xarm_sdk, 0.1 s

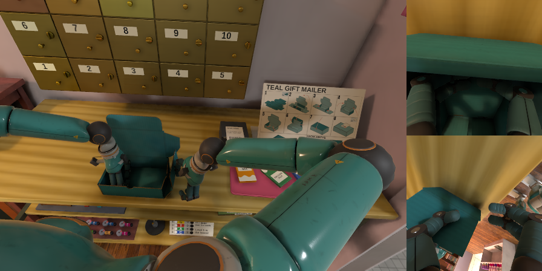R 440 -162 64, 18 41 -89, -84 -41 -35, 46, tips 0 -32 131, 12 31 131, -12 31 131. L 487 49 0, -3 -17 -99, 100 1 -3, 9, tips 0 13 126, 12 -14 126, -12 -13 130. Base. Camera 28 -230 651, 75 0 -66, 3 -100 4
right.set_servo_cartesian([440.4, -162.0, 63.6, -158.5, 16.0, -58.1])
right.set_gripper_position(311)
right.move_thumb(0.0, -32.5, 130.5)
right.move_index(11.5, 30.8, 130.8)
right.move_middle(-11.5, 30.8, 130.7)
left.set_servo_cartesian([487.0, 48.6, -0.1, -178.3, 9.5, 91.0])
left.set_gripper_position(59)
left.move_thumb(0.0, 12.6, 126.3)
left.move_index(11.5, -13.9, 126.4)
left.move_middle(-11.5, -12.7, 129.7)
base.move(0.0, 0.0, 0.0)

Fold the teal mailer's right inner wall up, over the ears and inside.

right.set_servo_cartesian([457.9, -147.9, 71.7, -152.8, 6.9, -44.0])
right.set_gripper_position(314)
right.move_thumb(0.0, -32.4, 130.7)
right.move_index(11.5, 30.8, 131.1)
right.move_middle(-11.5, 31.4, 131.0)
left.set_servo_cartesian([486.1, 49.3, -8.8, -178.1, 9.7, 90.8])
left.set_gripper_position(72)
left.move_thumb(0.0, 13.5, 128.1)
left.move_index(11.5, -14.6, 130.2)
left.move_middle(-11.5, -12.8, 129.6)
